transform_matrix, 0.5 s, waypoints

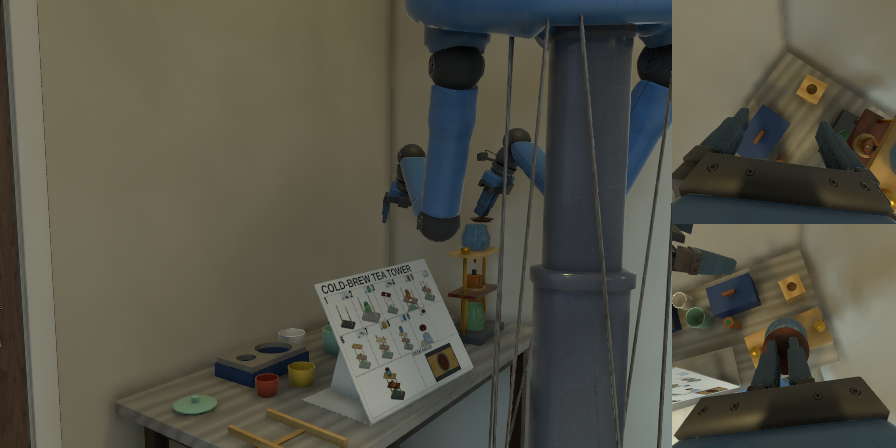R 524 90 374, 31 36 -88, 76 -65 0, 16. L 577 321 336, 50 10 -86, -9 -98 -17, 94. Base. Camera -1254 347 531, 99 9 -11, 9 -100 0
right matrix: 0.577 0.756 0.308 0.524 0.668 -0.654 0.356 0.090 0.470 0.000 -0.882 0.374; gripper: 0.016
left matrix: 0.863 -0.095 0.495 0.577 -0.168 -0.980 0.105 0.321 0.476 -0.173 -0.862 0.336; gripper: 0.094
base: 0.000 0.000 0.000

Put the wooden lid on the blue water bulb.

right matrix: 0.577 0.757 0.308 0.531 0.668 -0.654 0.356 0.100 0.470 0.000 -0.883 0.369; gripper: 0.008
